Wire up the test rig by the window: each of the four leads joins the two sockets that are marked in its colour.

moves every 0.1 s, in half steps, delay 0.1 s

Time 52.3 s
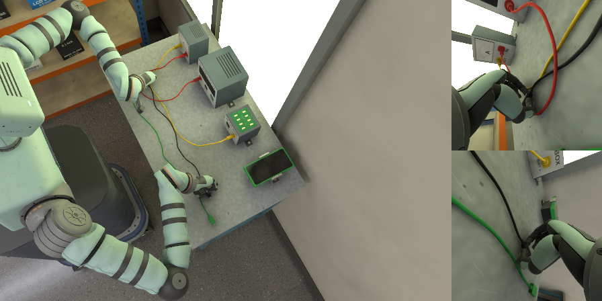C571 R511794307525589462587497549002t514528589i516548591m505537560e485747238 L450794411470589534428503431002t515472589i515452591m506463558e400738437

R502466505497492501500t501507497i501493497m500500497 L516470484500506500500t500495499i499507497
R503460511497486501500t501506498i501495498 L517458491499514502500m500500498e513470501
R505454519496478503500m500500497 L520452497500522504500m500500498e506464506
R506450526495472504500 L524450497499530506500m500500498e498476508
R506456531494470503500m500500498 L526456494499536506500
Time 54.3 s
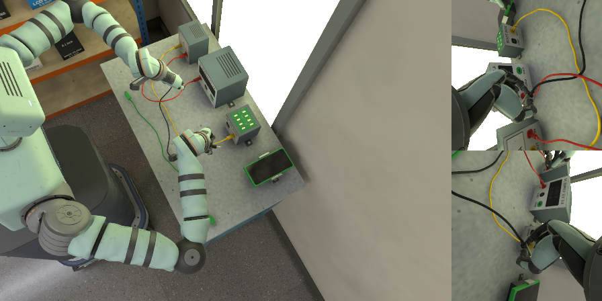C571 R512770342544588482505518598002t515528590i516548591m505538553e496733255 L480771399503587549409482537002t515471590i517452592m506462553e404730437

R496486541495468504500t501509496i502491495 L525486489499536506500t502491496i501510494
R497484539495468504500t501510495i502490494 L526484487499538506500t502490495i502511493
R499486538495470504500t501512494i502489493 L527484488499538506500t502488494i502512492
R503488536495470504500t502513494i502488492 L527488492501536507500t502487494i501513491
R512492532496470503500 L530492499499534506500t501487493
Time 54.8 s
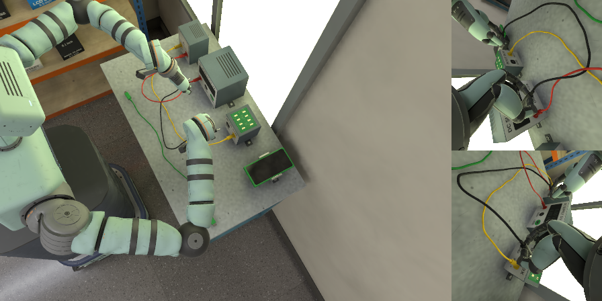C571 R512767354545589490475523594001t514529590i517548592m506538553e497731265 L488768396514588545429477567001t516471590i515452592m506462553e408728435

R518496529496474503500t503513494i502486492 L534494505500532504500
R521500521497482501500i503486491 L529498509500526504500
R518500512498488499500 L520502509499516502500
L507500504500508500500
R500496500500498500500t501511494i502488492
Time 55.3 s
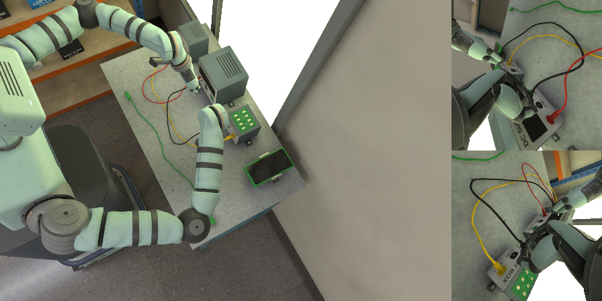C571 R517767361544590496455526586001t514529590i516547592m506538553e497731273 L497768397520590539450475583001t516471590i515453592m506462553e413729431

Rt501507497i501492495m500500499 Lt500491496i502509494
Rt501506498i501493496 L498496499t500495497i501506496
hold
R498498499
Lt500494498
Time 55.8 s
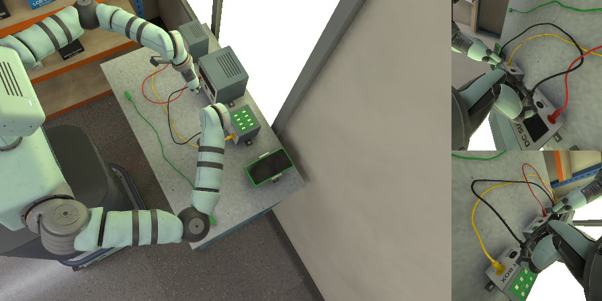C571 R517767361544590497454526585002t514528591i516547592m506538552e497731274 L497767397521590540451475583002t516472590i515452592m506462553e413729431

hold
hold
R498516499499502502500 L497516501498498503500
R498536499498504503500 L499538502496498507500
R500548500495504504500 L500550500495498509500
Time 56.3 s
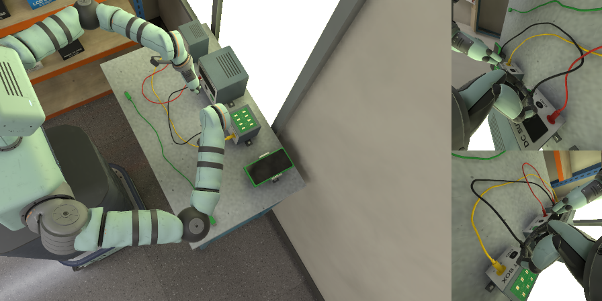C571 R517769361544590496455526585002t514528591i516547592m506538552e497732274 L497769397519590539450474583002t515472590i515452592m506462553e413729431

R501552498495504504500 L500552500497496510500
R498548499497504505500 L499548502498496508500
R500538500498504503500 L502538501497496505500
R505522503 L507522504498498503500
R509508505 L509510505
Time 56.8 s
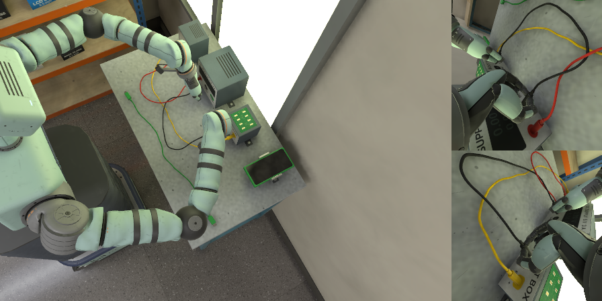C571 R518783361539592491457526586002t514528591i516547592m506538552e495739276 L497783398511592536450474582002t515472590i515452592m506462553e415736428

R507500504500500500500 L505500503
hold
L498496499
hold
hold
hold
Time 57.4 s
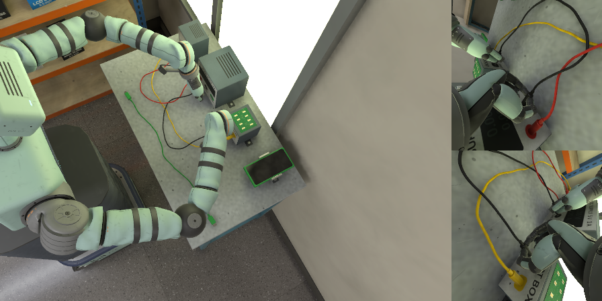C571 R519784362539592491457526586002t514528591i516547592m506538552e495739277 L499785398510593536450473582002t515472590i515452592m506462553e416736426

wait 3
R499496502 L500496500
R501496503 L504496500
R503496504 L504496500
R503496502 L503496502
hold
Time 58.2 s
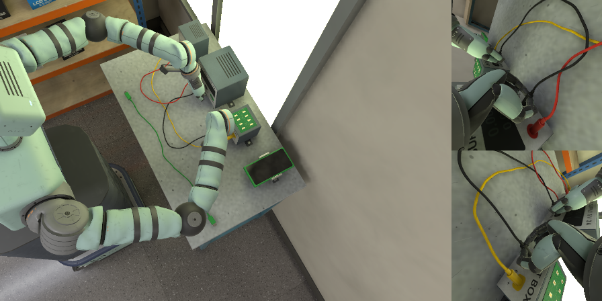C571 R520784363539592491457526586002t514528591i516547592m506538552e495739278 L500785399510593536450473582002t515472590i515452592m506462553e417736426

hold
hold
R500498500t502510496i501491494m500500501 L500498500t500491496i502509495
R502498501t502511495i502489493 L501498503t500489495i502510494
R503498502t502512495 L503498504i502511494
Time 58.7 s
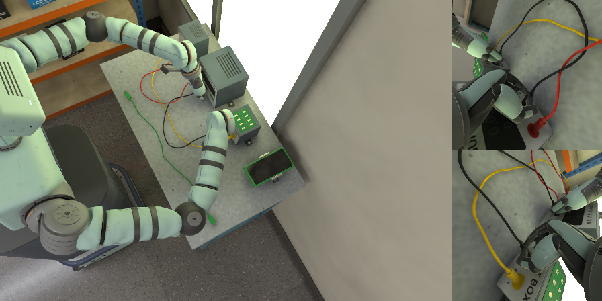C571 R521784363539592491457526586002t514528591i515547592m506538553e495739278 L500785399510593536450473582002t515472590i516452592m506462553e417736425

R508498502t502514493i503486491 L504498505
R511498501t502517491i504484489 L506498506t501486493i502513492
R512496502t502519489i504482487 L509498505t501484491i501515490
R511496504t502520488i505481485 L510498506t501482489i501517488
R510498503t502522486i505479483 L509498505t502480488i503519486
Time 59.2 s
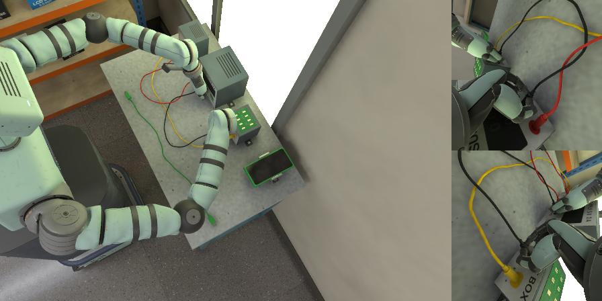C571 R522784364539592491457527586001t516529590i516548592m506538553e495739280 L502785400510593536450473582001t515471590i516453592m506462553e418736424

Rt502523485i505478481 L506496506t502478486i504520484
R509496500 Lt503478485i505521483
Li505522482
L505498503
hold
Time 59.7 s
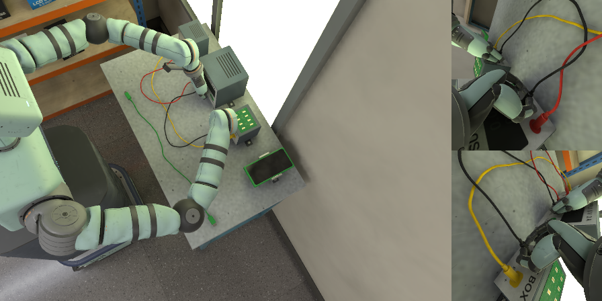C571 R522784364539592491457527586001t516529591i516548592m506538553e495739281 L502785401510593536450473582000t516470590i516452592m506462553e418736424

R511496501
R512496502 L509498505
R516496504 L510498506
R516496504 L511496509
R514496503
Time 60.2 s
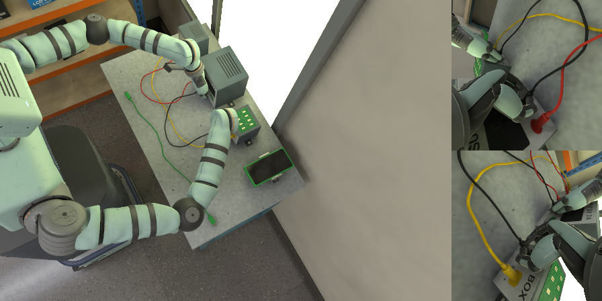C571 R523784365539592491457527586000t517530590i516548592m506538553e494739282 L503785401510593536450473583000t516470590i516452592m506462553e419736423

R511496501
hold
hold
R511496501
hold
R512496502
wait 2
R507496499 L503496502
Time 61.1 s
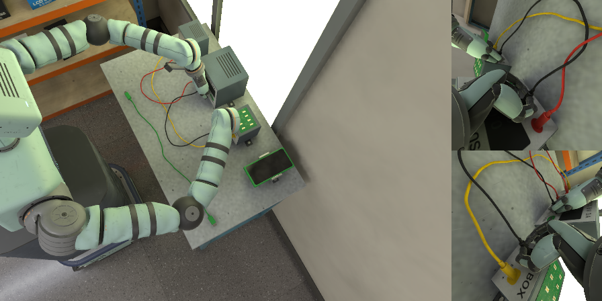C571 R524784365539592491457526586000t517530590i516548592m506538553e494739282 L503785401510593536450473583000t517470590i516452592m506462553e419736423

R503496499 L500496500
R498496499 L497496498
R495496497 L495496497
L495496497
hold
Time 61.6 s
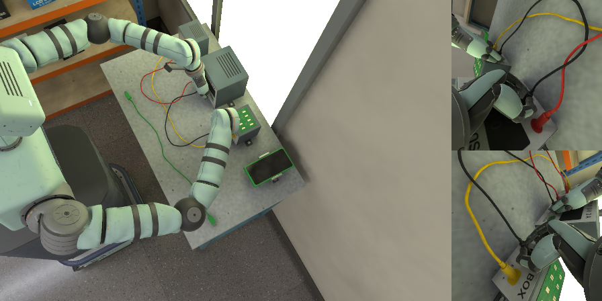C571 R524784365539592491457526586000t516530590i516548592m506538553e495739281 L503785401510593536450473582000t516470590i515452592m506462553e419736424

Lt501482489i505519485m500500499
Lt500486492i503516489
Lt500491495i503512492
hold
Rt502521485i504479483m500500499 L497496498
R497494498t502517489i504482487m500501499
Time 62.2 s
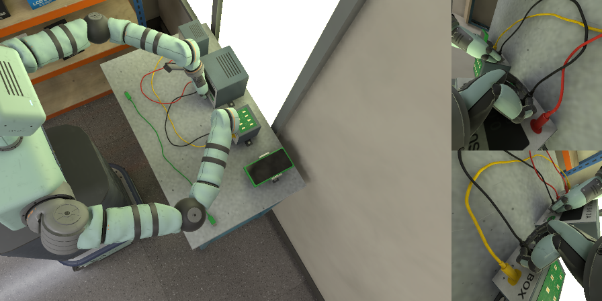C571 R524784365539592491457526586000t516530591i516548592m506538553e495739281 L503785401510593536450473582001t515471590i515453592m506462552e418736424

Rt501513492i503486491m500501498
Rt500510494i502488492
Rt501513492i503486490m500499500
Rt501512493i503487491m500500501 Lm500500501
Rt501506497i501493496 Lt500495498i501506497
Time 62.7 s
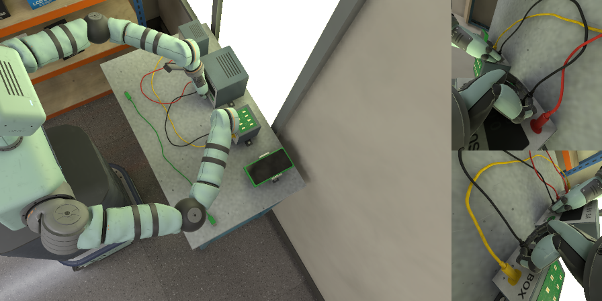C571 R524784365539592491457527586001t516529590i516548593m506538551e495739281 L503785401510593536450473582001t514471590i515453592m506462552e418736424

Rt500501500i499500500m500501500 Lt500499500i500501500m500500499
R500496500t500499500i500501500 L498496499t500501500i500499500m500500499
Rt500498500i500502500m500500499 Lt500502500i500498500
R497486498t500498500i500502500 L497492501t500502499i500498499
R493468496t500497500i500503500 L496484500t500503499i500497499
R483454489t499496500i499506499m500499504 L493476496t500504500i499494499m500501504
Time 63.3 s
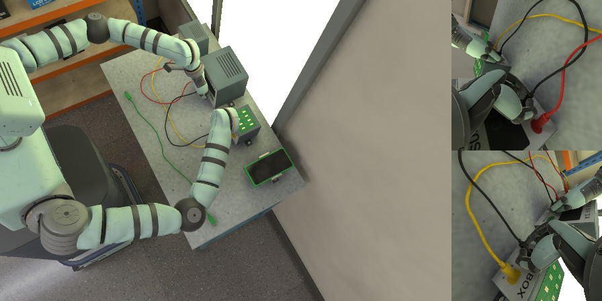C571 R524783365539592491457526586005t516527591i515550593m506539551e495738281 L503784401510593536450473582005t514473590i515450593m506462552e418736424

R474448476t499497500i499504499m500500506 L491474495t500502501m500500506
R465450460502504501500t499499500m500499508 L490472497i499497500m500499506
R464454441503514499500m500499506 L487472495m500500505
R470470431504522500500m500499505 L482472495i500501500m499501504
R482490430507530499500 L476472494m499501504
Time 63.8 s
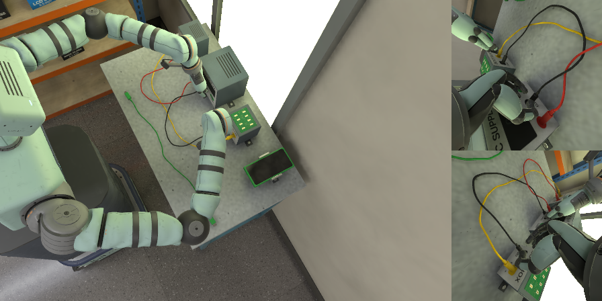C571 R517771356539591491461526589009t515524591i514555592m506537559e497732270 L501778400510593536450473582010t514476591i514445592m506462558e417733426

R493502434507534499500 L471470495
R496504438507534499500 L464468498498500499500
R495506440507534499500 L459472507497500498500
R495506440508534498500 L459480521496502495500
R496506438508534498500 L464490532494502494500
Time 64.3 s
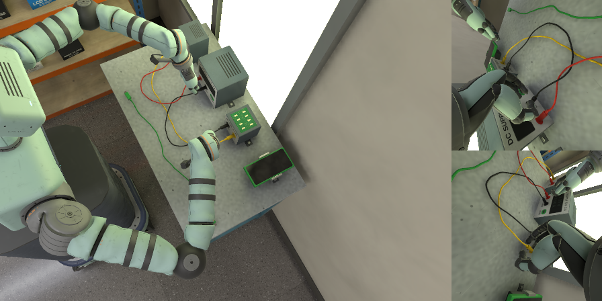C571 R514771338537592486490519598009t515524591i514555592m506537562e495731250 L493771400511593535450475583009t514476591i514445592m505463562e411730432

R496506438507534499500 L469498540492502493500
R496506438505534498500 L473502544493502492500
R495506440506534497500 L475504545493502492500
R495506440508534498500 L473504544493502492500
R496506438507534499500 L473504544493502492500
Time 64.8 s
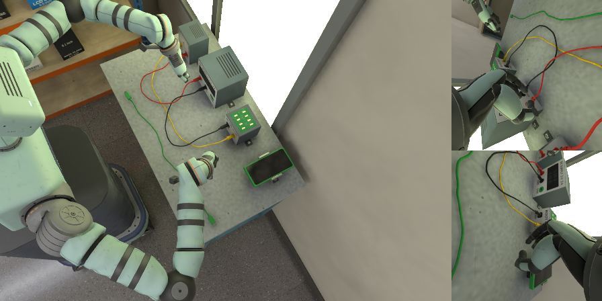C571 R513774321533592481523511597009t515524591i514555592m506537562e489729233 L485771410519594529450484585009t514476591i514445592m505463562e398732440

R496506438507534499500 L475504545493502492500
R496506438508536498500 L475504545493502492500
R496506438506536497500 L473504544492500493500
R496506438506534497500 L474504543492500493500
R497506439508534498500 L477504542493502492500
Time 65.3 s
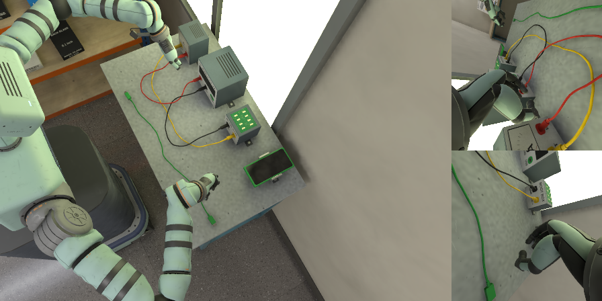C571 R512776304528594479554503584009t515524591i514555592m506537562e480724220 L478773422526594522450494586009t514476591i514445592m505463562e386735444

R497508439507534499500 L479502538493502492500
R495516447505532498500 L480502532495502493500
R496526461506532497500 L483502527496502495500
R497530476505528498500 L487502520497500496500
R499528490504520500500 L491500516
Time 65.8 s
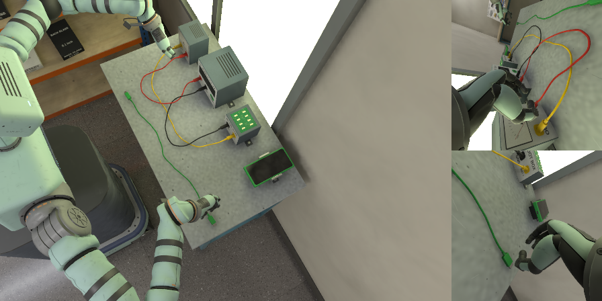C571 R512781290523595478577496564009t515524591i514555592m506537562e474719213 L473774432533593516452502588009t514476591i514445592m505463562e377737445

R499518497503512499500 L495498509498500499500
R498506499 L496498503
hold
hold
hold
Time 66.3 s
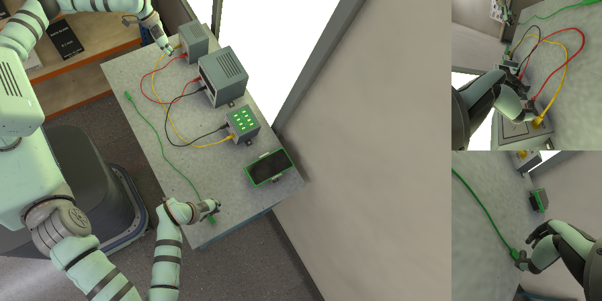C571 R512785288521595477583495555009t515524591i514555592m506537562e474724213 L472775434534593515452504587009t514476591i514445592m505463562e376738445

L498496499
R500498500
R500500500 L500496500
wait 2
R498496499
hold
R498506499i500499500
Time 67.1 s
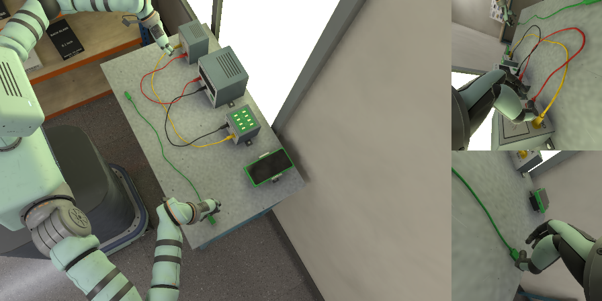C571 R512786288521595477583495555009t515524591i514555592m506537562e474724213 L472774435534593515451504587009t514476591i514445592m505463562e376738445

R498526499
R497534501500498500500
R498526499 L498498499
R498520499
R497518501
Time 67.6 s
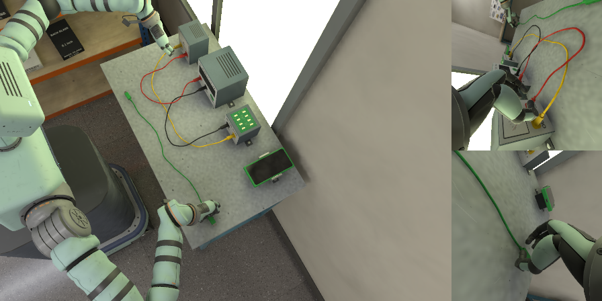C571 R512793288521595477583495556009t515524591i514554592m506537562e474729214 L472775435534593515451504587009t514476591i514445592m505463562e376738445

R498512499
hold
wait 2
Ri500499500
Rt501504501i501495500
R498504499498500499500
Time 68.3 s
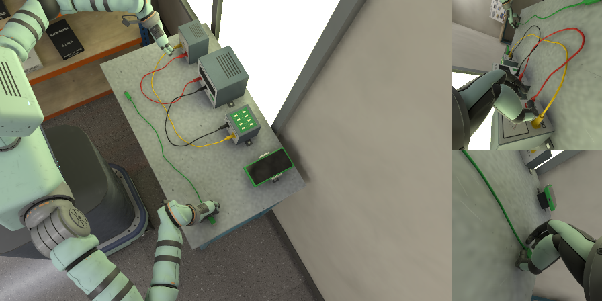C571 R512794289521595478583495556008t514525590i515555592m506537562e473731214 L472775435534593515451504587009t514476591i514445592m505463562e376738445

Ri501495500
Ri500495500
R499504497
Ri500496501
Rt501502501i501496501
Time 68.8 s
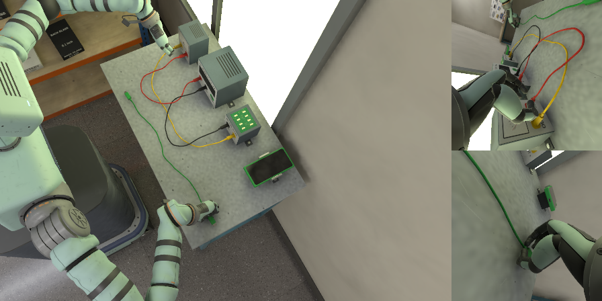C571 R512794289522595477583495556001t514528590i515548591m506537562e473732214 L472775435534593515451504587009t514476591i514445592m505463562e376738445

Rt500503501i500496501
Rt500504500i500496500
Rt501500500i500499500
Rt501504498i501496498m500500499
Rt502507496i502493496m500500497
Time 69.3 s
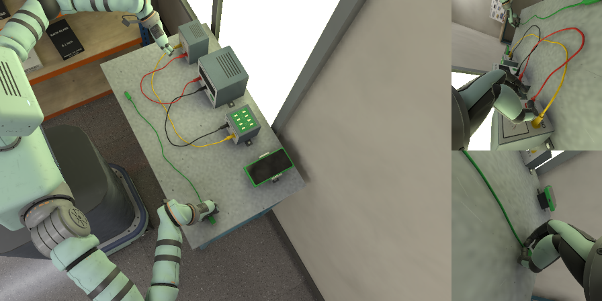C571 R512794289522595477583494556000t514530590i516545591m506537562e473732214 L472775435534593515451504587009t514476591i514445592m505463562e376738445

Rt502508496i502492496
Rm500500497
Rm500500497
Ri496495498
hold
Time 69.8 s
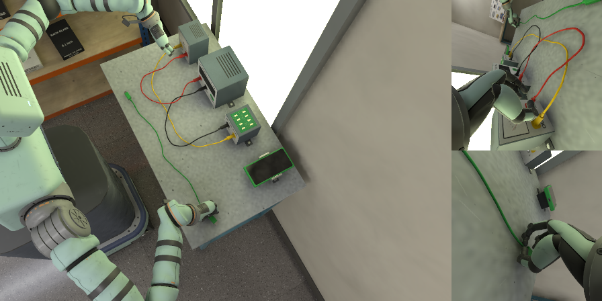C571 R512794289522595477583494556000t515531589i521542590m506537558e473731214 L472775435534593515452504587009t514476591i514445592m505463562e376738445

Ri498496499m499498498
Ri501495498
Rm499498498
Rt501507497m500498498
hold
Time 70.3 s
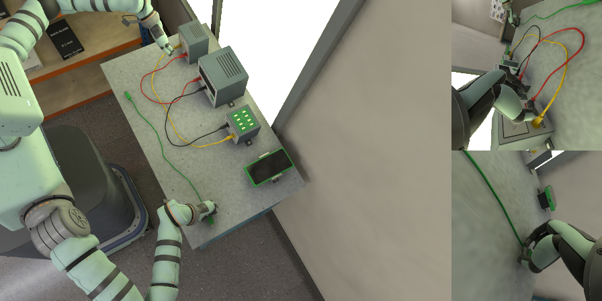C571 R512794289522595477583495556000t514531589i516543590m505535555e473732214 L472774435534593515451504587009t514476591i514445592m505463562e376738445

Ri501497498
hold
hold
hold
hold
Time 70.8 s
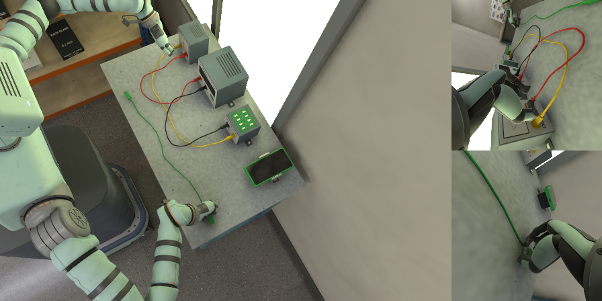C571 R512794289522595477583495556000t514531589i517544590m505533554e473732214 L472774435534593515452504587009t514476591i514445592m505463562e376738445

R500490500
R501476503500498500500
R502462513502490501500
R502452526502482501500
R501446539502474501500
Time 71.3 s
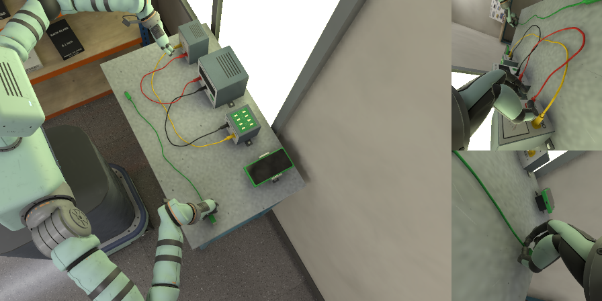C571 R512790290522595478581495559000t514532589i517545591m505533554e474729214 L472775435534593515452504587009t514476591i514445592m505463562e376738445

R500446553503468504500
R494458568503464504500
R486472579503464502500
R479480587505464503500
R476486588504464505500
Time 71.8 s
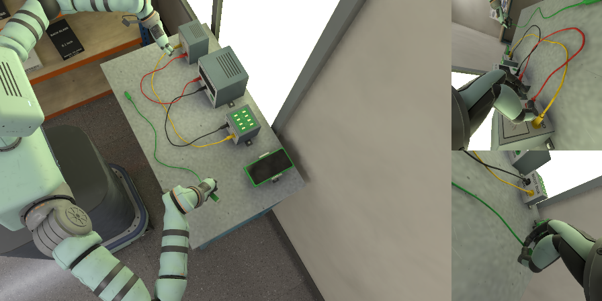C571 R511779307525596487560495580000t514532589i517545591m505533554e480727220 L472774435534593515451504587009t514476591i514445592m505463562e376738445

R476488589504464505500
R475488591505464503500
R476488589503464502500
R476488589503464502500
R476488589505466503500
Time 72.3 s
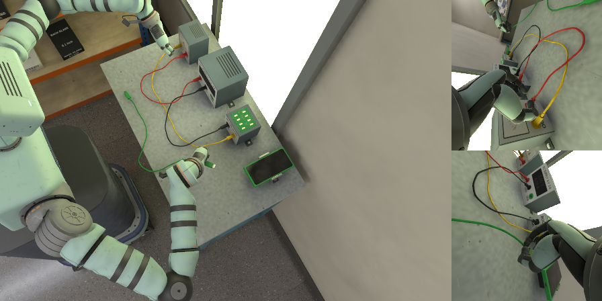C571 R505776332524597498530494595000t514532589i517545591m505533554e489735236 L472774435534593515451504587009t514476591i514445592m505463562e376738445

R476488589505466503500
R476488589503464502500
R476488588505464503500
R476488588504464505500
R476488588505466503500
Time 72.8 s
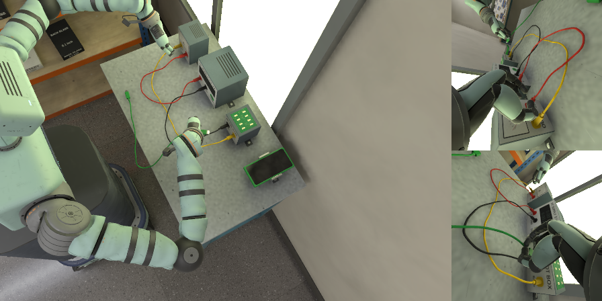C571 R499774357520598509497491600000t514532589i517545591m505533554e494739257 L472775435534593515451504587009t514476591i514445592m505463562e376738445

R476488589505466503500
R479490587503464502500
R492492576503466502500
R508496559505470503500
R518500537503476502500
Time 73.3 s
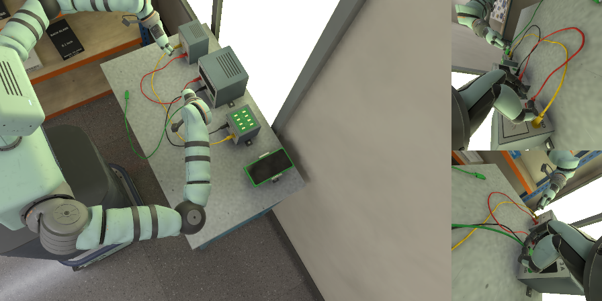C571 R494772382512598517464488593000t514532589i517545591m505533554e495739281 L472775435534593515451504587009t514476591i514445592m505463562e376738445

R520502518502484501500
R513498505503492499500
hold
hold
hold
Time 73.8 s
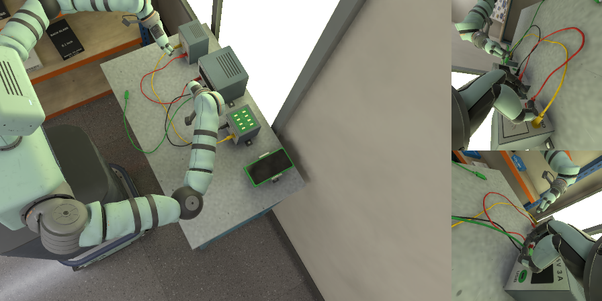C571 R497773388509597520452486587000t514532589i517545591m505533554e493739289 L472775435534593515451504587009t514476591i514445592m505463562e376738445

hold
hold
R502498497
hold
hold
R497496496
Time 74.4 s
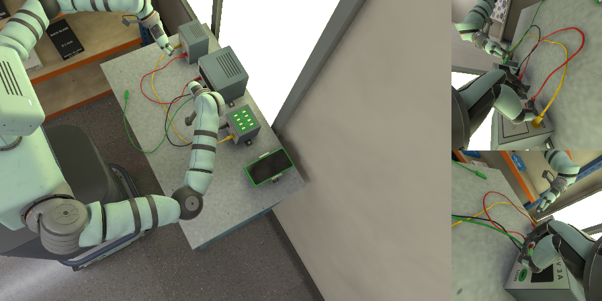C571 R498773388509597521452486587000t514532589i517545591m505533554e493740289 L472775435534593515452504587009t514476591i514445592m505463562e376738445

hold
R500500496499500502500
R503516495501496507500
R507534492499492513500
R509544491497490517500
R511544492497488517500
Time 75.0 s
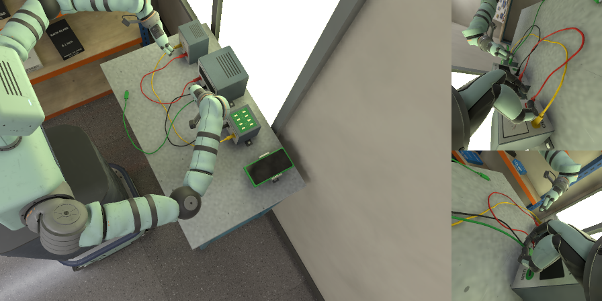C571 R499778387501598520450483585000t514532589i517545591m505533554e492742289 L472775435534593515451504587009t514476591i514445592m505463562e376738445

R513530498499492511500
R512512502500498504500
R506502501
R501498498
hold
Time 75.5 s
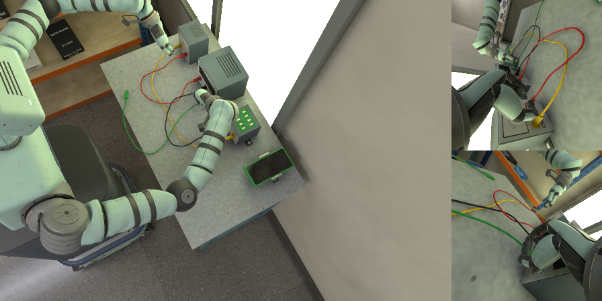C571 R501784387493598519447480583000t514532589i517545591m505533554e489745295 L472775435534593515451504587009t514476591i514445592m505463562e376738445

hold
R501496498503494504500
R503496499504492505500
R504496500503494502500
R504496500
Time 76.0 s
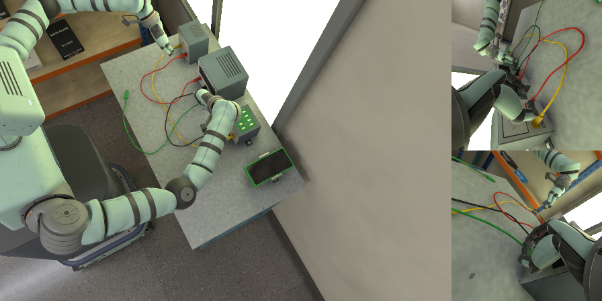C571 R502784388490597520445478580000t514532589i517545591m505533554e488745296 L472775435534593515451504587009t514476591i514445592m505463562e376738445

R507496499
R507496499
R505498498
hold
hold
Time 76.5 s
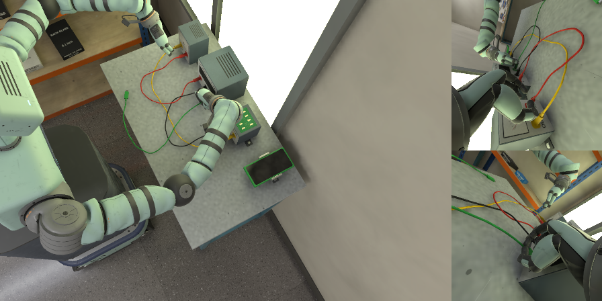C571 R503784388490597520444478580000t515532589i517545591m505533554e487744299 L472774435534593515451504587009t514476591i514445592m505463562e376738445

hold
R504496497504500505500
R504494497510500506500
R505496498
R507496499503500502500
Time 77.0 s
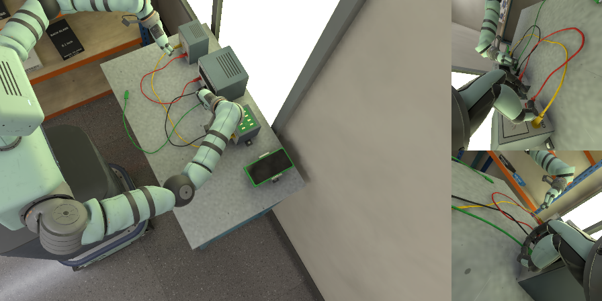C571 R504784388488596525445473579000t516532590i517545591m505533554e487745298 L472775435534593515452504587009t514476591i514445592m505463562e376738445

R509496500
R510496503
Ri500496498
hold
R504498497t498505497
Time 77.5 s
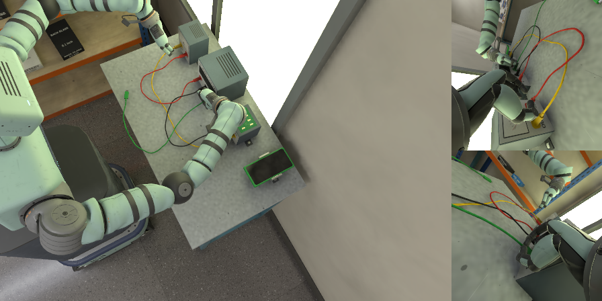C571 R505784389487596525445472578000t518532590i517545591m505533554e487744300 L472774435534593515451504587009t514476591i514445592m505463562e376738445

hold
Ri501497499
R503496499503502502500
R504496500507502504500
R507496499505500503500
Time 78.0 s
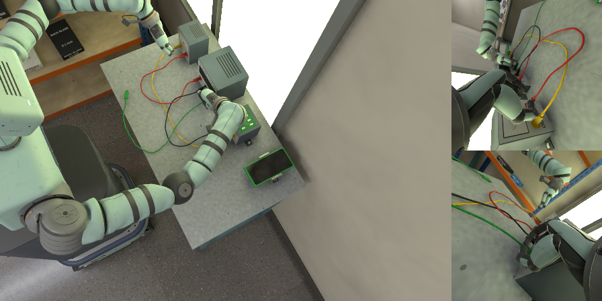C571 R505784389487595527445470578000t518532590i517545591m505533554e487745300 L472774435534593515452504587009t514476591i514445592m505463562e376738445

R507496499
R508496502502500501500
R508498502
R509498500
Ri500497499
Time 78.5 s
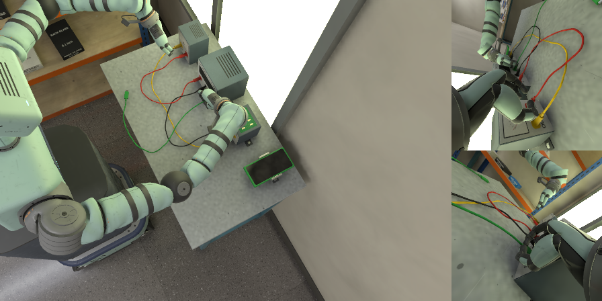C571 R506784390485594530445467577000t519532590i518546591m505533554e486745301 L472774435534593515451504587009t514476591i514445592m505463562e376738445

Rt497504498
hold
hold
R504498497
R501498498
R497498496
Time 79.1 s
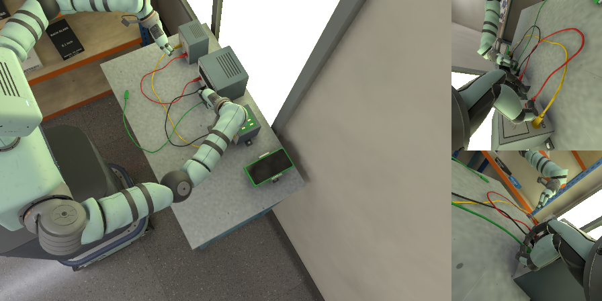C571 R506784390486594530446467577000t519533590i518546592m505533554e486745301 L472774435534593515452504587009t514476591i514445592m505463562e376738445

R496498495
R495498497
hold
hold
Rt496497501i498501500m500503509 L487496499500496500500
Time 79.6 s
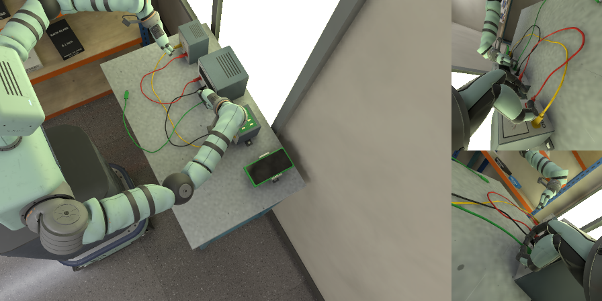C571 R506784389485594529446468577000t518532590i518546592m505533554e486745300 L472775435534593515452504587009t514476591i514445592m505463562e376738445

R500496500t496493501i496508500 L475496500500490500500t500499500
Rt495492501i496509500 L463494500497484501500
R499494497t495492501i497509500 L453496502497480501500
R497478496t495493500i499503500 L449496501497476501500
R491460491t495495500i500499500 L447496500496474503500
